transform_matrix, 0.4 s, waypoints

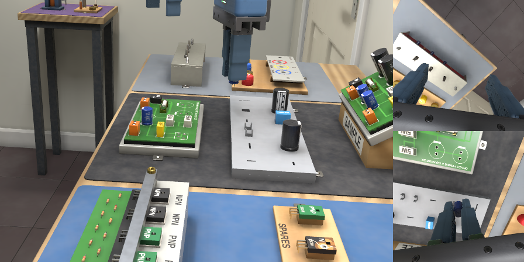R 546 -203 79, 0 0 -100, 15 99 0, 15. L 562 119 129, 0 0 -100, 0 100 0, 94. Base. Camera 120 -878 298, 44 82 -38, 89 -46 4
right matrix: -0.989 0.148 0.004 0.546 0.148 0.989 0.004 -0.203 -0.003 0.004 -1.000 0.079; gripper: 0.015
left matrix: -1.000 0.000 0.000 0.562 0.000 1.000 0.000 0.119 0.000 0.000 -1.000 0.129; gripper: 0.094
base: 0.000 0.000 0.000

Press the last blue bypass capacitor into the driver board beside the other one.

right matrix: -0.533 0.846 -0.002 0.482 0.846 0.533 -0.001 -0.203 0.000 -0.002 -1.000 0.079; gripper: 0.000
